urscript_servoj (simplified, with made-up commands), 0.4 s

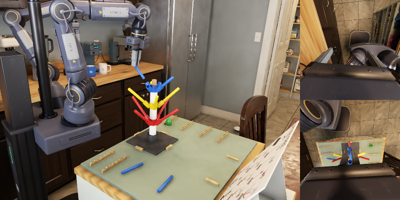R joints 62 -20 38 98 1 95 55, 280 -312 370, -3 15 -99, 98 18 0, 11. L joints -33 -18 -6 99 -21 107 22, 250 251 407, 0 0 -100, 0 -100 0, 110. Torso joints 584. Base. Camera -404 -1168 580, 64 70 -33, 74 -67 2
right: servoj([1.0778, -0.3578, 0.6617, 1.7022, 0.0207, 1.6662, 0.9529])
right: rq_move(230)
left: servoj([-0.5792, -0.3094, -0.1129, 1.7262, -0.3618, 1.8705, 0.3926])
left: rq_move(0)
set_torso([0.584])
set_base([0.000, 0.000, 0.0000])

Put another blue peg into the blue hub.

right: servoj([1.0867, -0.3422, 0.6666, 1.7251, 0.0399, 1.6331, 0.9786])
right: rq_move(254)
